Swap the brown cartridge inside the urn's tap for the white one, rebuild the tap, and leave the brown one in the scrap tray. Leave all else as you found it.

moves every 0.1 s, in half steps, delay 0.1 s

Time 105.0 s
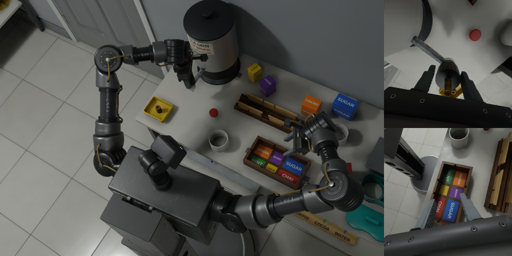C561 R520908433447585505509500600050e552833362 L429908517500600500489500401053e370827497

L500500500500378500500e500498500
L500500500499380498500e498500501
L498500501500386500500
L497500499500424500500
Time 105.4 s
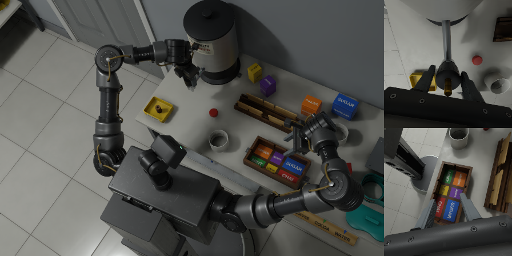C561 R520908433447585505509500600050e552833362 L429908517500600500573500432053e370827497

L500500500
hold
L500500500500500500480
hold
L500500500
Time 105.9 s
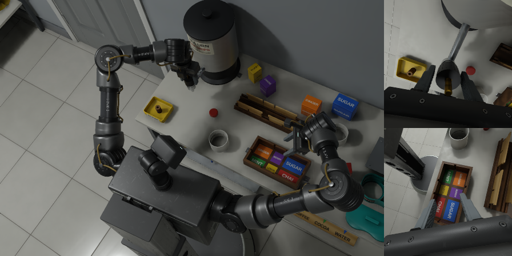C561 R520908433447585505509500600050e552833362 L429908517500600500592500460053e370829498

hold
hold
hold
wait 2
L500500500500546500500
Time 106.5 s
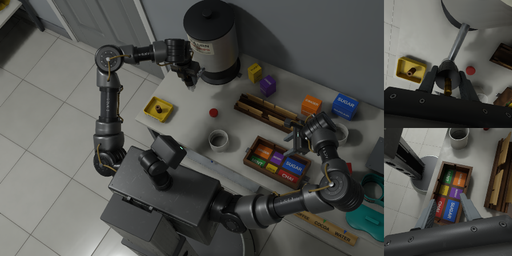C561 R520908433447585505509500600050e552833362 L429908517500600500592500460043e370829498

L500500500500592500500e500482487
L500500500500618500500
L500500500500622500500
L498500501500622500500e502480481
